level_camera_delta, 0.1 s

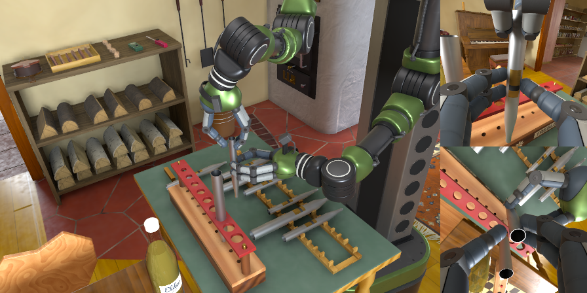R -17 481 729, 12 99 -2, 98 -12 -18, 16, tips 0 -17 145, 12 16 146, -12 16 147. L -7 548 728, -100 0 5, 5 1 100, 12, tips 0 15 145, 12 -14 146, -12 -14 146. Base. Camera 767, -5 56 83, 100 8 0

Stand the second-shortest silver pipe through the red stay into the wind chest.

R497499500500501500492t500504500i500495500m500495500 L497499500500500500488t500485494i500513495m500514494 B500500500
